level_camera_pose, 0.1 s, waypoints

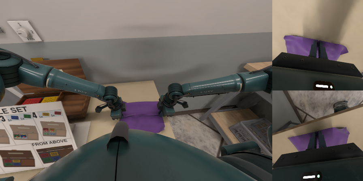R 151 512 267, -11 99 -1, 5 0 -100, 9. L -90 512 253, 11 99 1, -6 -1 100, 8. Base. Head -8 48. Camera 526, 0 74 67, 100 0 0
R538628317489599499505500400009 L478628313511599501494499600008 B500500500 E500500

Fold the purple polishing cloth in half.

R538625316489599499506499400007 L477625313511599501494499600005
